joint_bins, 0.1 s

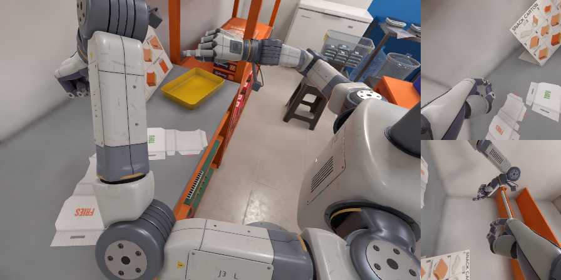R joints 78 63 -62 130 29 -37 11, 568 -138 310, 94 5 -34, 14 85 51, 0, tips 33 78 94, 29 110 121, 5 40 64, -10 37 59, -22 37 54. L joints 82 21 -34 87 42 -115 34, 626 168 290, 0 0 -100, -100 0 0, 0, tips 33 -78 95, 28 -110 121, 6 -41 64, -10 -37 59, -22 -37 55. Torso joints 564. Base. Camera 282 397 579, 24 -65 -72, -88 -45 11

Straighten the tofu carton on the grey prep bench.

125 128 130 131 142 110 147 0 128 128 128 128 128 128 128 128 128 128 128 128 128 128 128 128 128 128 128 128 128 128 0 128 128 128 128 128 128 128 128 128 128 128 128 128 128 128 128 128 128 128
